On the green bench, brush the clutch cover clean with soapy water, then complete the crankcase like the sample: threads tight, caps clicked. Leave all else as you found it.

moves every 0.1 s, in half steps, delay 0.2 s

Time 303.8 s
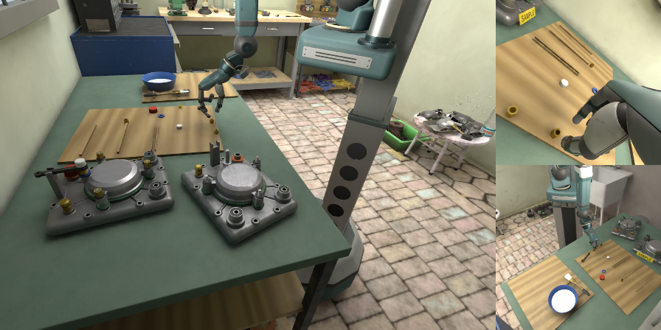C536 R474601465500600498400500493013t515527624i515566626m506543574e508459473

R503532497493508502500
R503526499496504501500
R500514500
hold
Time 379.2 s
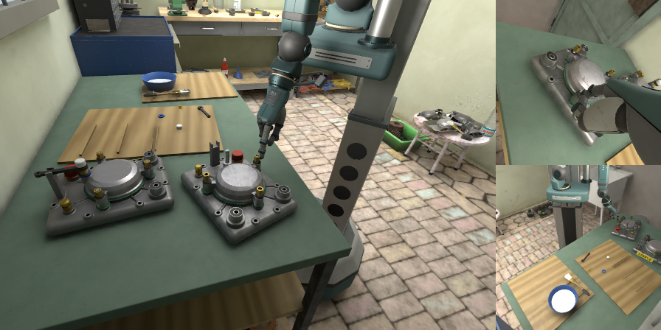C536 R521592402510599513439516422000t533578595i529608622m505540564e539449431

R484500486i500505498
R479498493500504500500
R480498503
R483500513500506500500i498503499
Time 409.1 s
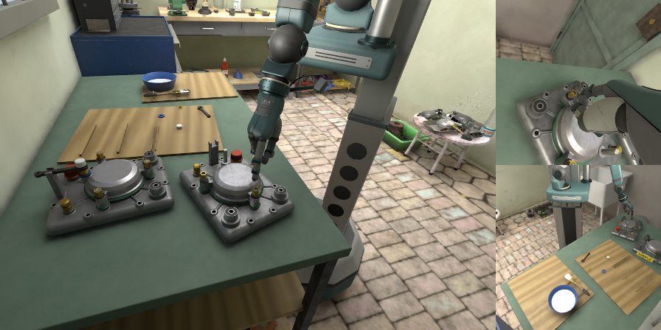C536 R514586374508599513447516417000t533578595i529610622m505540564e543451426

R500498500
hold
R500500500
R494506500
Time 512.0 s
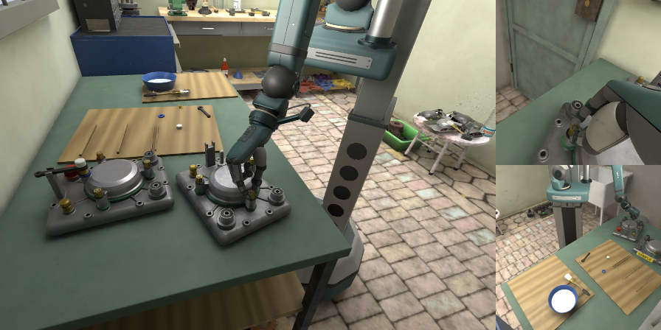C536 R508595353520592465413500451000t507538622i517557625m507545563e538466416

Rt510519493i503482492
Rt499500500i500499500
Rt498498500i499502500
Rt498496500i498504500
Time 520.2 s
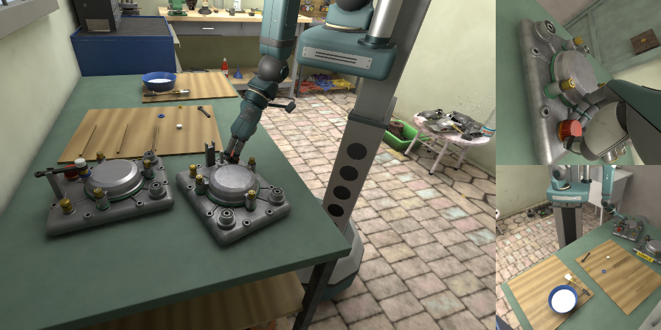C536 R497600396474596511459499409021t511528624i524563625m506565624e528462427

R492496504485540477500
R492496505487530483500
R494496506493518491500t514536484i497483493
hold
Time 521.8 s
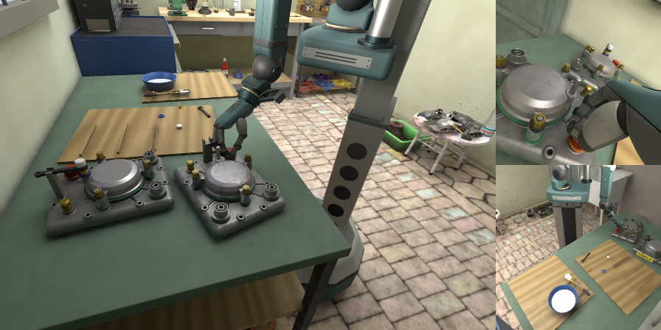C536 R495600397509596472406499465000t524549616i522556623m508561624e523463431

Rt498516492i497484494m496484492
Rt498517491i497482493m496484492
hold
Rt499517490i497481492m498485492
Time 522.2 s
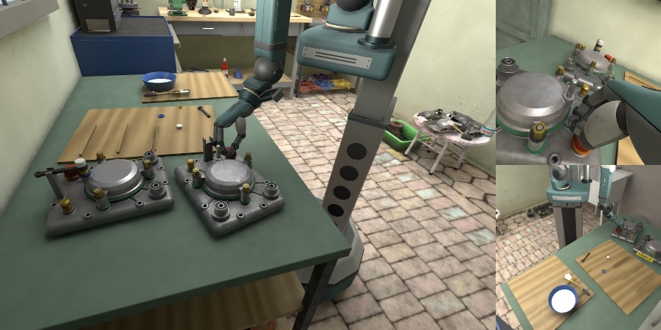C536 R495600397509593465404499473000t521552617i523558624m508556623e522464431

Rt499512494i497483494m499488495
R501498503500500500500t498505498i498488497m499492497
Rt497498501i499491498m500496499
R501500503t496493502i499495499m500499500
Rt497488503i499498500m500502501
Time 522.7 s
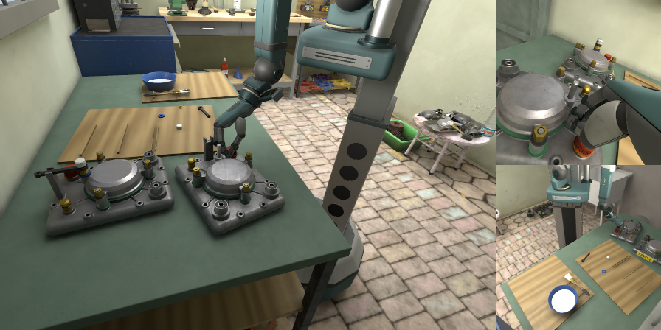C536 R495600396509593465404499473000t519552618i525557625m506552623e522464431

Rt497490503i500499500m500502501
Rt498491503i500502501m500503501
R502500501t499489502i501509501m500510501
Rt499483502i500516501m500515501
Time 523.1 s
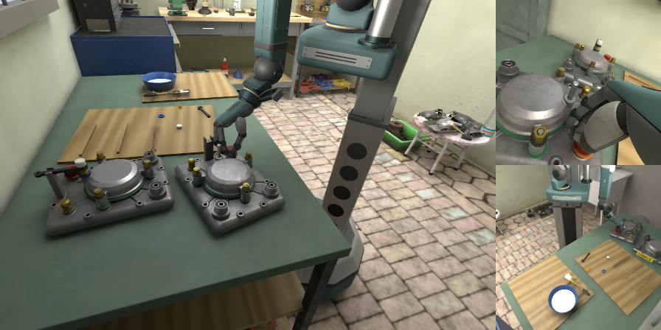C536 R495600397509593465404499473000t516541621i524555625m506553624e522464431

Rt500483501i500517500m500515500
Rm500518501
Ri500505499m500517500
Rt500498501i499501499m500517501
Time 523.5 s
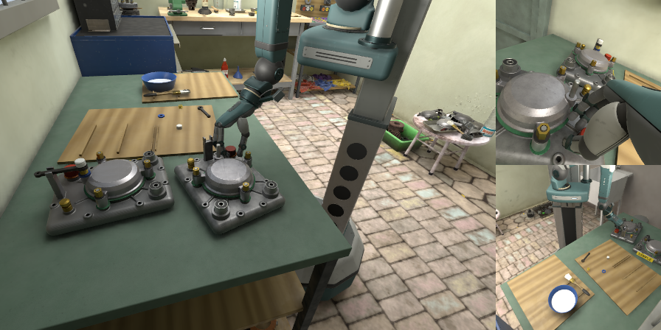C536 R496600397509593465404499473025t515525624i524569627m506562624e522464431

Rt500500501m499515501
hold
Rm499509500
R496490499
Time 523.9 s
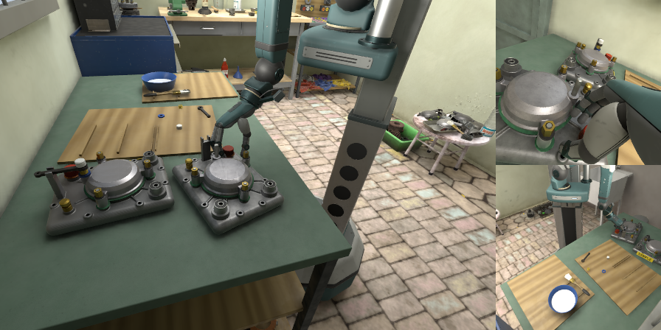C536 R496600397509593465404499473039t515520624i524574625m507574625e522465431

R496480499m499505500
R500470506m499503500
R504460518500502500500m499501500
R505462527500504500500m499500500
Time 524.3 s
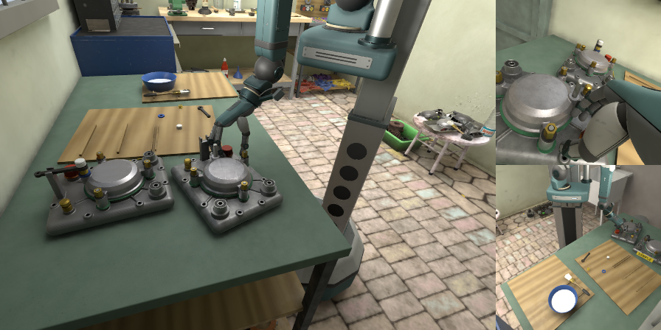C536 R495599396509593465404499473041t515520625i523574625m507579625e523463431

R505470527498504499500m499497500
R506484519498504499500m500494500
hold
R501498503500500500500
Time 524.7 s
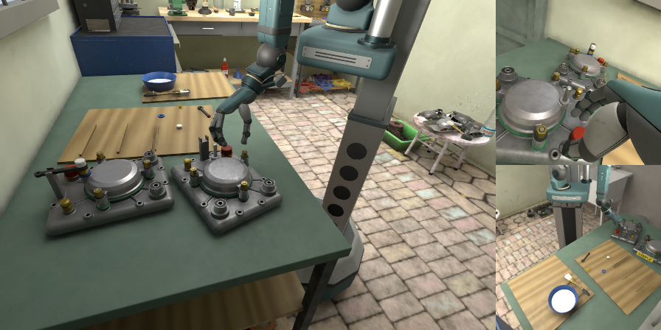C536 R496592401508593465403499475041t515520625i523574625m506579625e525456435

R500500500
hold
R500494500
R500482500
R500474500
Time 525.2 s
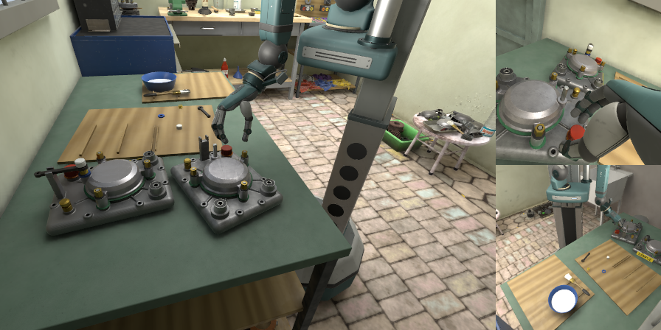C536 R497591402508593465403499476038t515520625i523574625m506574625e526456436

R500470500
R502478501
R500488500
hold
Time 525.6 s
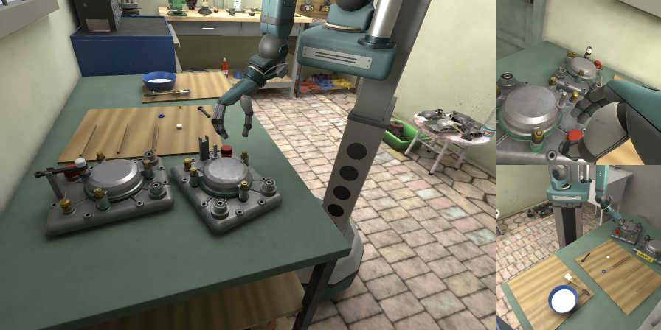C536 R497586402508593465403499476038t515520625i523574625m506574625e528451438

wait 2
Rt500499500i500501500
Rt500492501i500509502m500505501
Rt500481501i499521502m500515502
Rt500473499i498524500m499526501
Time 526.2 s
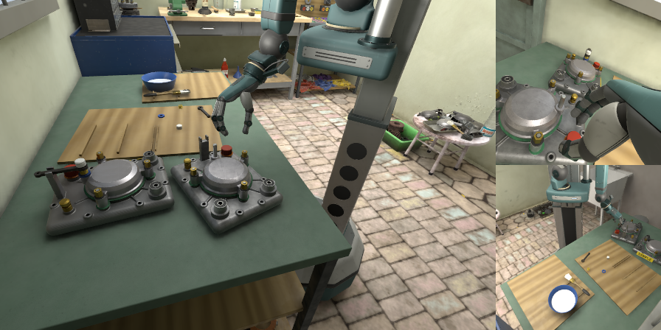C536 R497585402508593465403499475039t515520625i523574625m506574625e529450439

Rt500475497i498522497m498526499
Rm498518498
hold
hold
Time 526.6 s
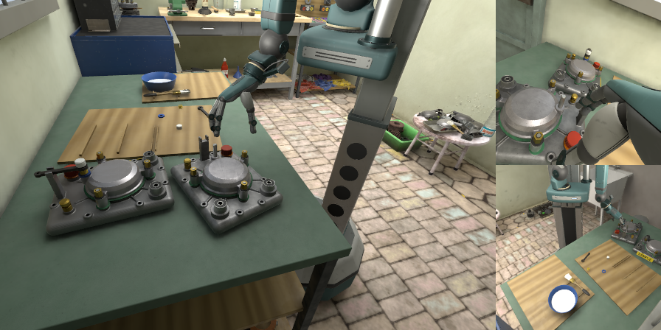C536 R497585402508593465403499475089t515495625i522599626m505598627e529450439

hold
R500498500505490508500t500504501i500497501m500497500
R498498499513478517500t500518502i500485501m500488500
R497500497522462527500m500488500
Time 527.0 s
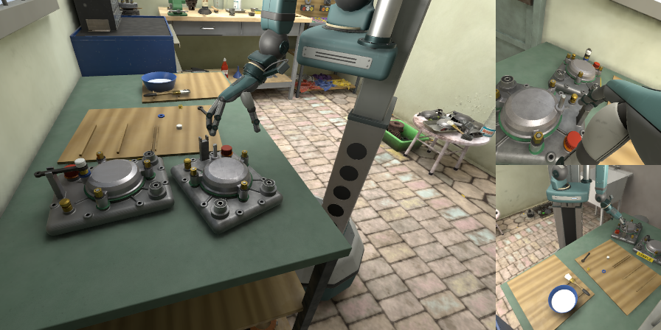C536 R497585402508593465403499476096t515488623i521605624m504606625e529450439

R497500497530452536500t500514501i500489500m500488500
R499500497533446539500t500510500i500490500m500488500
R499502497534446542500t500511500i500489500m500488500
R499502497534446542500t500511500i500489500m500488500
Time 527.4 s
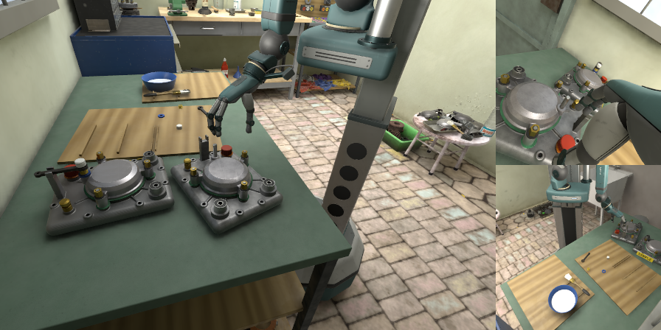C536 R496585402498598479413488452072t515505625i521590626m504594625e530450438

R501504498535446544500t500510500i500490500m500488500
R500504500535446544500t501502500i500497500m500498500
R499506502535448544500t501516497i499489498m500495499
R499506502534450546500t500503499i500496499m500498500
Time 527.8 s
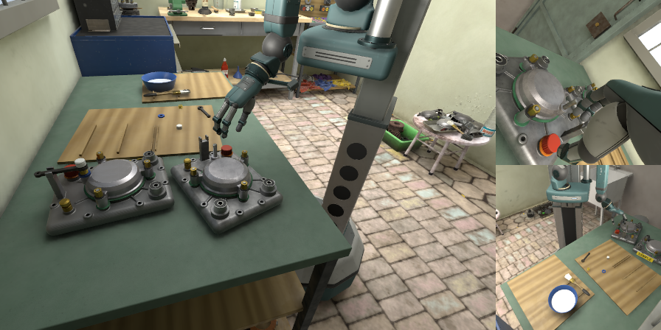C536 R494585402473596498444482419046t515517625i521577626m504579625e530451436

R501506503534452546500t501515497i500488498m500492499
R501506503529462538500t500494501i500503501m500498501
R499504502520474526500
R499502502510486514500
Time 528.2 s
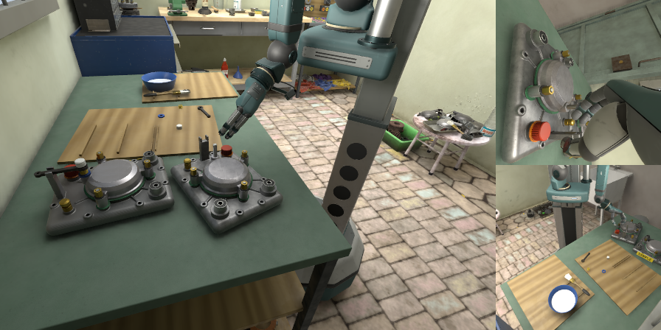C536 R493586403442582505481492402030t515526623i521569624m504574625e529455433

hold
hold
R499506502
R499512502
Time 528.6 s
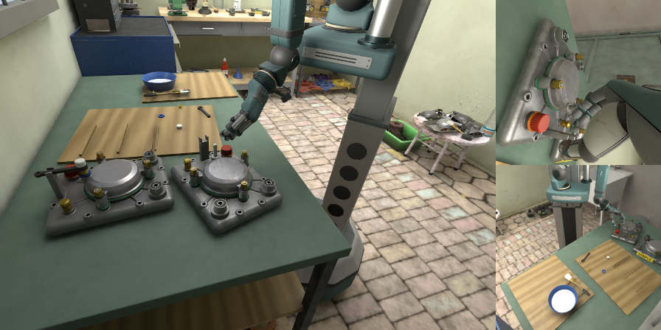C536 R493586403432573504494500400038t515521624i521573625m504573626e529457431

R499516502
R502514501
R500508500
R500504500501500498500
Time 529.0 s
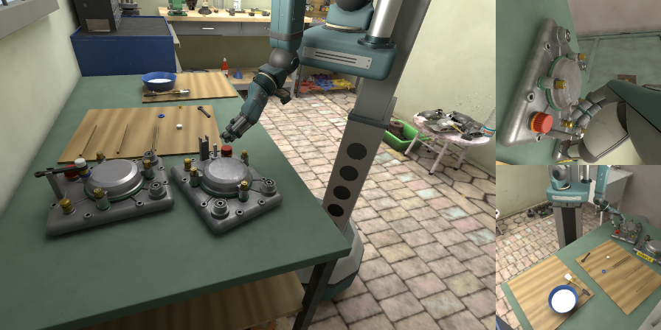C536 R492588403432573504494500400038t515520624i521573626m504573626e528459431

hold
hold
R500502500497506490500t500499500i500502500m500502500
R498506499496514482500
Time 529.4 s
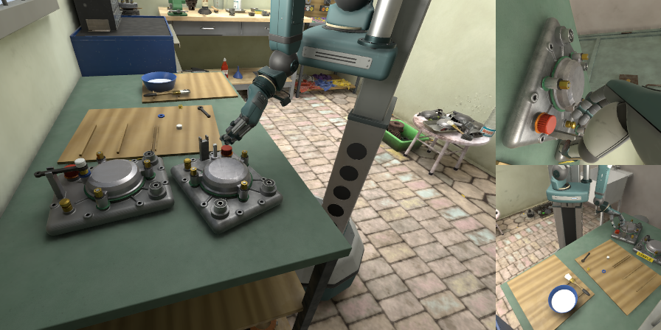C536 R493589403432574505493500400038t515520624i521573626m504573626e527460430

R494512498493522472500t500499500
R494516498493528466500t500499500
R494520498493528466500
R496522499495526473500
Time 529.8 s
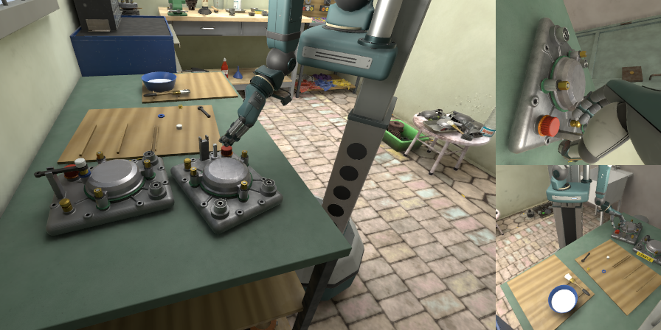C536 R492591403442581508485499401040t515520624i521575626m504575626e527458431

R496524499496518482500
R498524499497510490500
R500524500498506495500
R500520500
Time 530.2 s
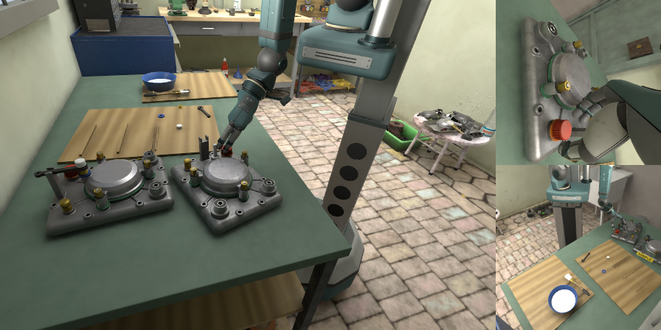C536 R492596403461591513467500405041t515519624i521575626m504575626e526459432

hold
hold
hold
Rt500505500i500495500m500494500
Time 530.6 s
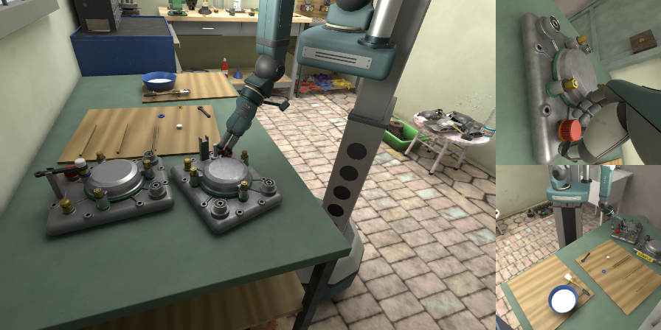C536 R492600403464592513465499406041t515519624i521575626m504575626e524462430

hold
Rt500505500i500494500m500494500
Rt500504500i500494500m500494500
Rt500504500i500494500m500494500
Rt500504500i500494500m500494500
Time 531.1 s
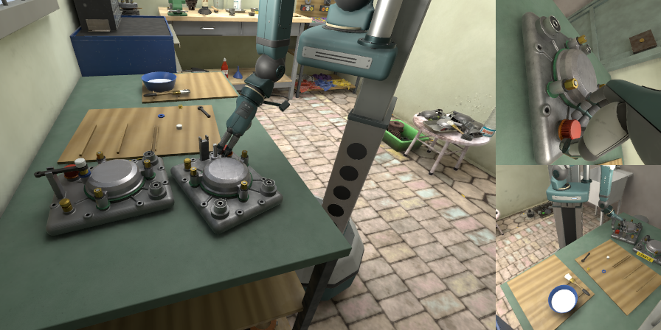C536 R492600403464592513465499406031t515524624i521570626m504569626e524462430

Rt499500500i500498500m500498499
Rt501514496i500490497m500494497
Rt503529490i499481493m500490495
Rt504538483i499474489m501486494
Ri499475489
Rt504537483i498474489m501485494
R502500501
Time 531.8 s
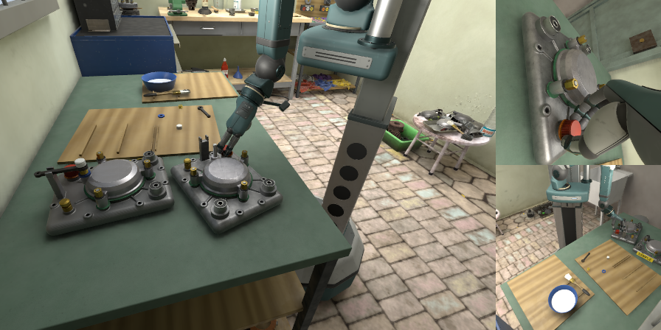C536 R492600403464592513465499406021t516528624i522564625m504564625e524462430

hold
R500500500501502498500
R501498498498504495500
R506498496496506494500
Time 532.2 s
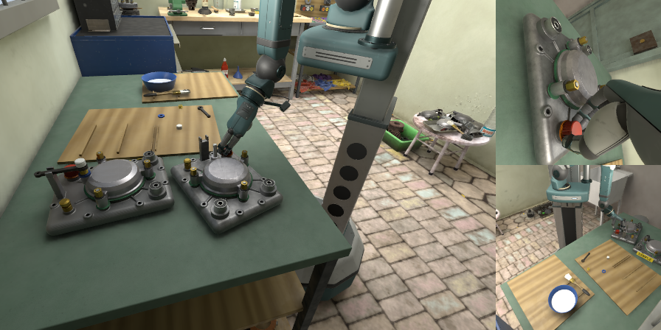C536 R492600403464592513465500406021t515528624i516565625m503564625e524462430

R509498493496506492500
R512498490496508492500
R516496486495508490500
R516496485495508492500
